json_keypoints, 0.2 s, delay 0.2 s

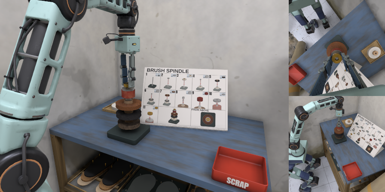R 475 217 248, 0 0 -100, 4 100 0, 37. Base. Camera 22 -424 443, 61 72 -31, 76 -65 0
{"arm": {"points": [475.3, 217.2, 368.1, 474.2, 188.9, 248.0, 476.4, 245.8, 248.1]}, "base": [0.0, 0.0, 0.000]}

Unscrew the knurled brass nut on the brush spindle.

{"arm": {"points": [474.3, 217.1, 370.1, 481.4, 193.0, 250.1, 469.2, 241.7, 250.1]}, "base": [0.0, -0.1, 0.000]}
